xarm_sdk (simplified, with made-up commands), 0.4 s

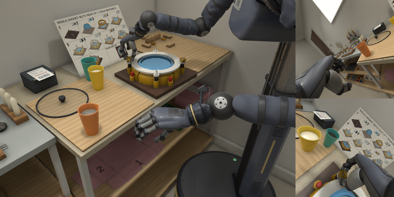R 548 -188 909, 0 0 -100, 92 -38 0, 21, tips 15 27 124, 23 62 126, 6 63 125, -10 43 56, -22 41 51. L 374 354 916, 50 7 -87, -86 -11 -50, 44, tips 15 -18 124, 21 -76 125, 4 -77 125, -12 -77 121, -27 -78 109. Base. Camera 302 863 1396, 12 -82 -56, -99 -14 -1
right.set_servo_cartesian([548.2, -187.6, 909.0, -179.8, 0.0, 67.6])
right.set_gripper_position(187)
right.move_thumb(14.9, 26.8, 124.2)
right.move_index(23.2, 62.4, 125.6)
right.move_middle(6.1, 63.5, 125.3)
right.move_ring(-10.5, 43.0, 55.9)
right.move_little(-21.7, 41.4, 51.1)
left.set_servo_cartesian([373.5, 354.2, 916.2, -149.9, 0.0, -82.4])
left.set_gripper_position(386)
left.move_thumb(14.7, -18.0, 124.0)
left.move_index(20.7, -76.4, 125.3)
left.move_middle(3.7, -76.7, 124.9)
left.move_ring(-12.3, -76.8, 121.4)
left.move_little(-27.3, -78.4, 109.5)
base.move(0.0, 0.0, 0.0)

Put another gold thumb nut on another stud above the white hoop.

right.set_servo_cartesian([548.3, -187.4, 906.0, -179.9, 0.0, 67.7])
right.set_gripper_position(219)
right.move_thumb(14.8, 24.4, 124.3)
right.move_index(23.4, 65.4, 125.5)
right.move_middle(6.5, 65.6, 125.3)
right.move_ring(-10.7, 43.3, 55.6)
right.move_little(-21.0, 41.0, 51.1)
left.set_servo_cartesian([373.6, 354.2, 916.2, -149.9, 0.0, -82.4])
left.set_gripper_position(388)
left.move_thumb(14.8, -17.7, 124.0)
left.move_index(20.7, -76.5, 125.3)
left.move_ring(-12.3, -76.9, 121.4)
left.move_little(-27.3, -78.5, 109.4)
